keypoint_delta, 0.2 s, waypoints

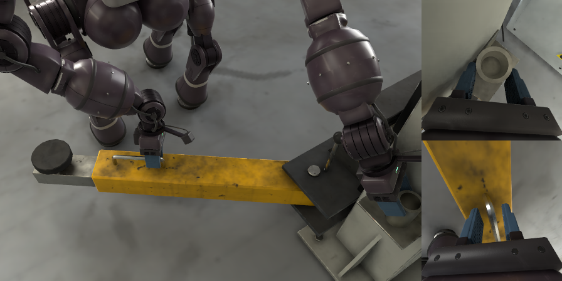R -156 892 621, -2 97 -24, -6 -24 -97, 35. L 383 704 390, 55 78 -30, -48 0 -88, 51. Camera 1109, 0 79 61, 100 0 0

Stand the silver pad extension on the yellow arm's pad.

R500500500501501500501500500 L495495505505500508495500491
